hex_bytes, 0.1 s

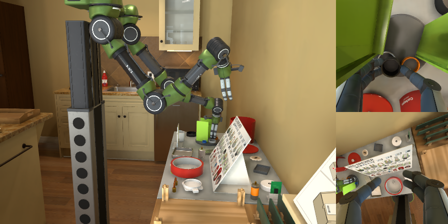R 276 214 1259, 24 96 11, -27 18 -94, 46, tips 0 -32 145, 12 31 146, -12 31 146. L 317 593 1846, -10 99 3, 26 0 97, 33, tips 0 25 145, 12 -26 147, -12 -26 146. Base. Camera 656, 0 23 97, 100 -1 0

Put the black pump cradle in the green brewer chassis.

800800800800800800A128008008008008008008008008007FE8857E78027EF7F3D9F800800800800800800800800800800800800
